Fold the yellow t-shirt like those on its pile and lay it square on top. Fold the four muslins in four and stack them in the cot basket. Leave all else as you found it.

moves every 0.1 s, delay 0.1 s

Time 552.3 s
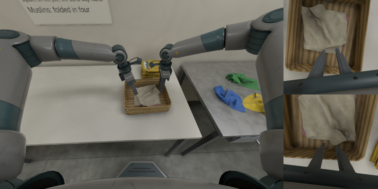C550 R534629378500600499499501600036e597524333 L490621362524597500536491407032e396536333 E500549

R500522500 L503506493498491500500
R500519499 L502504496499494500500
R500516499 L502502497
R500513499 L501501498499498500500
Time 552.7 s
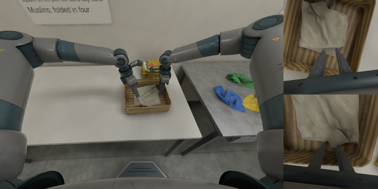C550 R535637378500600499499501600036e596528335 L491624359524597500547489413032e397537333 E500549

R500510499e501516503 L501500498
R500507499e503516502 L500500498500499500500
R500504499e505516501 L500500498500499500500
R500502499
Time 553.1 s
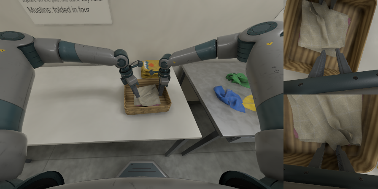C550 R535641378500600500499500600036e596533335 L492624359524597500549488414032e397537333 E500549

hold
L500499500
hold
hold
hold
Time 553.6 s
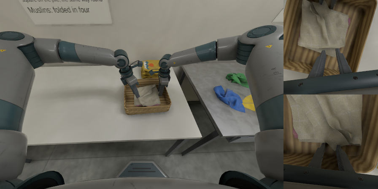C550 R535641379500600500499500600036e597534335 L492624359524597500549488414032e397538334 E500549

R501502499
R502502499500500500492
hold
R502502499500500499495
R502501500
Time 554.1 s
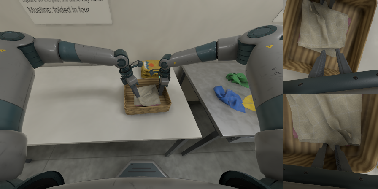C550 R535641379499600500499500600028e598534335 L492624359524597500549488414032e397538334 E500549

R501501500499500499494
hold
R501501500499500500494
R501502501500500500500
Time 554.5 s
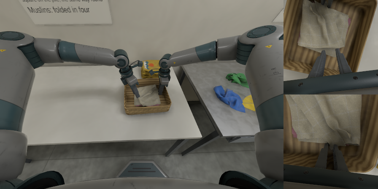C550 R535641379500600500499500600017e597534335 L492624359524597500549488414032e397537334 E500549

R500501501500500500497
R500501501
R500501501
hold
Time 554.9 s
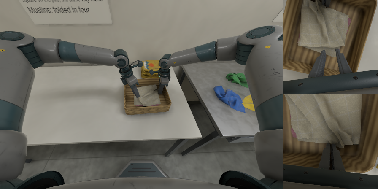C550 R535641380500600500499500600006e597535336 L492624359524597500549488414032e397537334 E500549

hold
hold
R501501500500500500495
hold
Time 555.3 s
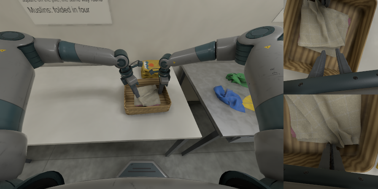C550 R535641380500600500499500600006e597535336 L492624359524597500549488414032e397538334 E500549

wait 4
R500500499
R500498499500500501500
R500496499500500503500
R500492500500500505500
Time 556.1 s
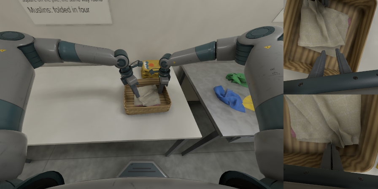C550 R535641380500600500499500600002e597535336 L492624359524597500549488414032e397538334 E500549

R500490499500500508500
R500488498500501512500
R500490498500502515500
R500491499500502516500
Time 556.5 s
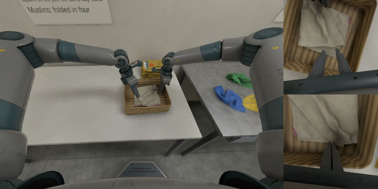C550 R535639380491600500499500600002e603535333 L492624359524597500549488414032e397537333 E500549

R500493498500501515500
R499494498500501513500
R499495498500501512500
R499495498499501512500
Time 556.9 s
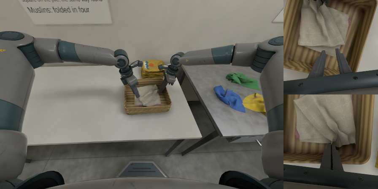C550 R535636380474596500501500600002e613540328 L492624359524597500549488414032e397537333 E500549

R499496498499501510500
hold
hold
hold
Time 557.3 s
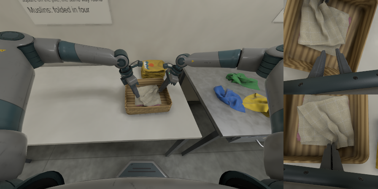C550 R535635380463593500502501600002e619544325 L492624359524597500549488414032e397537333 E500549

R500500499
hold
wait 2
L503499499500499501500
L506500499500498502500
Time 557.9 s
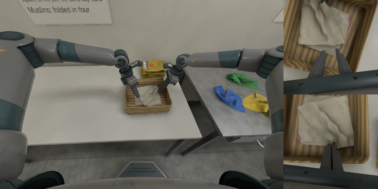C550 R535635380462593500502501600002e619544325 L492624359524597500549488414032e397537333 E500549

L513501499500496504500
L519502499499494506500
L524503499499492507500
L527505499499491508500
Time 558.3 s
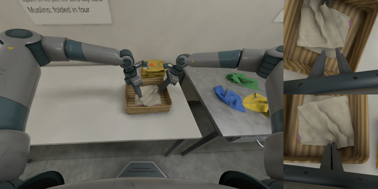C550 R535635380463593500502501600002e619544325 L496625359519598500554490417032e403536336 E500549

L526508499499490509500e547494512
L526509499499490509500
L525512499499491509500
L524515498499492508500
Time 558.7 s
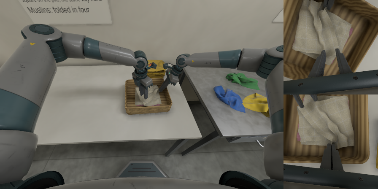C550 R535635380462593500502501600002e619544325 L505628359509600500564495424032e418534340 E500549

L519518498500493507500
L512519499500494505500
L506518499500496503500
L502517499
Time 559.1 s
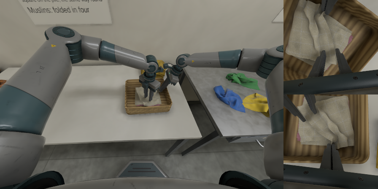C550 R535635380462593500502501600002e619544325 L512634359500600500571500429032e432537342 E500549

L500515499
L500512499
L500508499
L500505499
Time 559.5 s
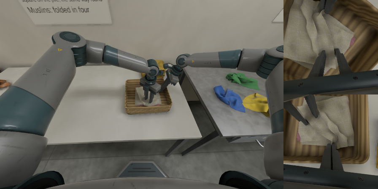C550 R535635380462593500502501600002e619544325 L512639359500600499571500430032e434540343 E500549

hold
L499501499501500500497
hold
L499499499
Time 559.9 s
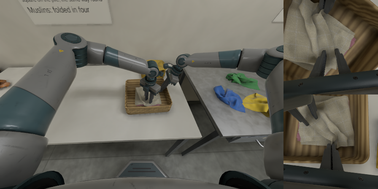C550 R535635380462593499502501600002e619544325 L512641359500600500571500430029e435542343 E500549

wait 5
L498499500
hold
hold
hold
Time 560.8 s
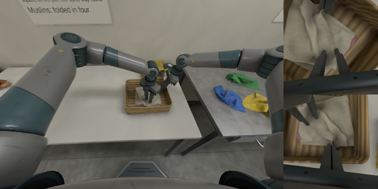C550 R535635380462593499502501600002e619544325 L512640359500600500571500430029e434541343 E500549

hold
L500500498500500500494
L501500497500500500490
L502500496
L502499496500500500494
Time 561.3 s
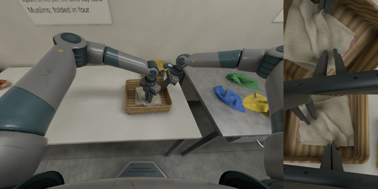C550 R535635380462593499502501600002e619544325 L512641359500600500571500430019e435541343 E500549

L502499496
L501499497500500500496
L502499497
L502500497500500500497e503500500
